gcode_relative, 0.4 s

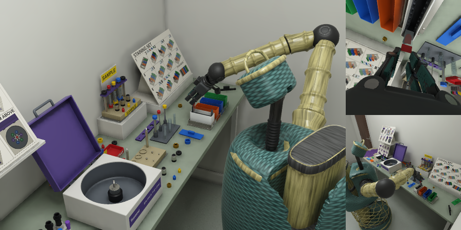R 701 -242 948, 61 11 -78, -38 91 -17, 25. Base. Camera -598 977 1922, 66 -55 -52, -65 -76 -2

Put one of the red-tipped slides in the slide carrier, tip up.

G91 G1 X-1.1 Y0.1 Z-4.2 A0.0 B0.0 C0.0 S21.6
